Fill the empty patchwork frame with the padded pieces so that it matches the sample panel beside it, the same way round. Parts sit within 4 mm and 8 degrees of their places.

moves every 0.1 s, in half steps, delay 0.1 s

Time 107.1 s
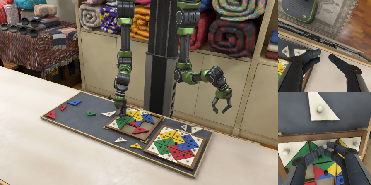C528 R477714576508599515541483590002t500490645i512513647m488505645e478666669 L623690558500600500598500480020t500519646i512482646m488482646e578670636

Rt500502499i500493497
hold
hold
R500506502t500501500i500497499
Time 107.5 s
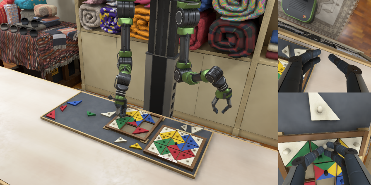C528 R477714576507599514541485590002t500490645i512513647m488505645e478666670 L623691558500600500598500480020t500519646i512482646m488482646e578670636

Rt500500501i500500501
Rt500498500i500501500m500502500
R500504504t500496500i500502500m500503500
R496490504500504500500t500494500i500503499m500505500
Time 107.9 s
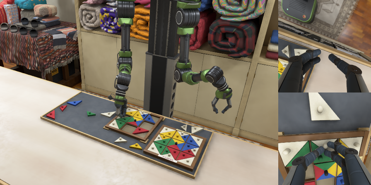C528 R477714576507599514541485590003t500491644i512515648m488505645e478666670 L623690558500600500598500480020t500519646i512482646m488482646e578670636

R490474508500510500500t500491501i500506500m500510501
R468458519498516500500t500492501i500504499m500509501
R443456533498520502500i500501500m500508502
R411460548496524502500m500504501
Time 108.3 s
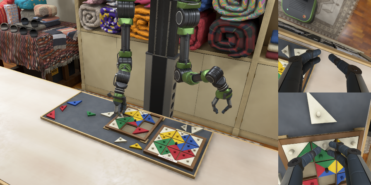C528 R474710577508599513546485588018t500482645i512520647m488514646e478667670 L623691557500600500598500480020t500519646i512482646m488482646e578670636

R389466559496528502500i500498500
R370474569496532504500m500501500
R360482573496534504500t500501500m500501500
R354490577498536506500
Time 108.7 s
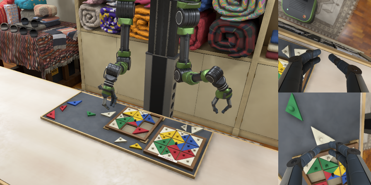C528 R455704586508599509560488579020t500480645i512518647m488517647e475668677 L623690558500600500598500480020t500519646i512482646m488482646e578670636

R352496577498536506500
R350502577496536506500
R350508577496536508500
R352516577496534508500
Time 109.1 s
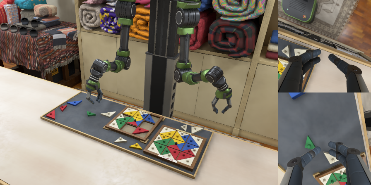C528 R430703599508600505576491565019t500481645i512518647m488518647e473669684 L623691558500600500598500480020t500519646i512482646m488482646e578670636

R358520575496532510500
R368528571496530510500
R381532563498526510500
R405538550498522508500
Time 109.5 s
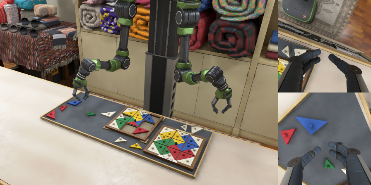C528 R406706611504600501587496549019t500481645i512518647m488518647e471669686 L623690558500600500598500480020t500519646i512482646m488482646e578670636

R431540538498516508500
R459530523
hold
hold
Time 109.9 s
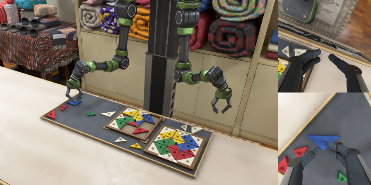C528 R395712617500600500591500541019t500481645i512518647m488518647e469669687 L622690558500600500598500480020t500519646i512482646m488482646e578670636

hold
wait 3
R502502500
hold
hold
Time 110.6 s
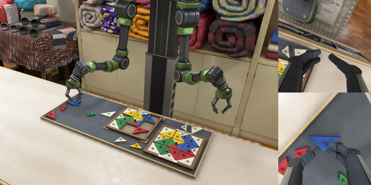C528 R395712617500600500591500541019t500481645i512518647m488518647e469669687 L623690558500600500598500480020t500519646i512482646m488482646e578670636

hold
R500518500t500504500i500495500m500496500
R500532500i500494500m500495500
R500532500t500504500i500494500m500495500
Rt500505500i500494500m500495500
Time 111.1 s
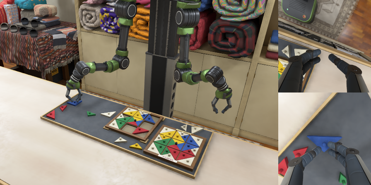C528 R395714617500600500591500541014t500484645i512515647m488515647e469669687 L623690558500600500598500480020t500519646i512482646m488482646e578670636

Ri500494500m500495500
Rt500502500i500499500m500495500
Rt500499500m500495500
Rm500494500
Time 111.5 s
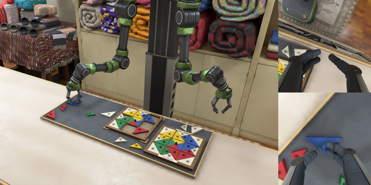C528 R395716617499600500591500541007t500487646i512511647m488510647e469669687 L623690558500600500598500480020t500519646i512482646m488482646e578670636

Rt500504499i500495499m500498499
R502502502500502498500t500507498i500494498
R504482500498512492500t500506498m500500498
R508458496498524486500i500494498m500499499
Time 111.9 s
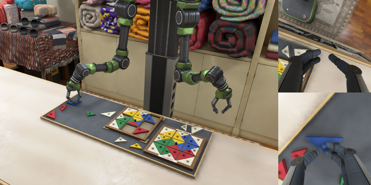C528 R395716617500600500591500541004t500487646i512511647m488505646e469669687 L623691558500600500598500480020t500519646i512482646m488482646e578670636

R530438483496546478500
R557432471493568472500
R589442456489590464500i500493498
R611452443483606460500
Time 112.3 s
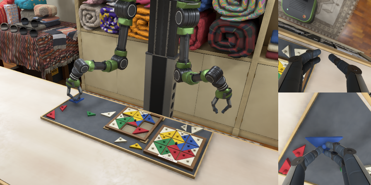C528 R399707614510599497598490519003t500488645i512511647m488505645e466669683 L622690558500600500598500480020t500519646i512482646m488482646e578670636

R629468435479614456500
R638478431475614455500
R644490431473608455500
R648496431471602455500
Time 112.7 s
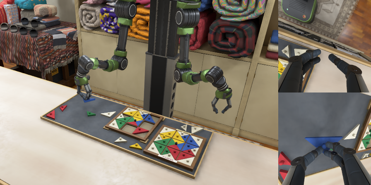C528 R420700603524593474586467461003t500488645i512511647m488505645e467668680 L623690558500600500598500480020t500519646i512482646m488482646e578670636

R650500431473594457500
R653500433475588461500
R655502432481584464500
R657504434489580468500
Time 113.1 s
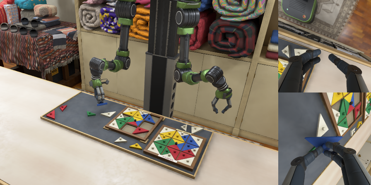C528 R445699590522581446543442431003t500488645i512511647m488505645e473669684 L623690558500600500598500480020t500519646i512482646m488482646e578670636

R659508434497580470500
R659512436505578470500
R659514438515580468500
R657516440523584463500
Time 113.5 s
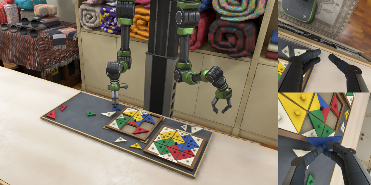C528 R471700578505577436497436423003t500488645i512511647m488505645e476669683 L623690558500600500598500480020t500519646i512482646m488482646e578670636

R651516447533588459500
R643516453539592455500
R627518461541594451500
R611522467539592449500
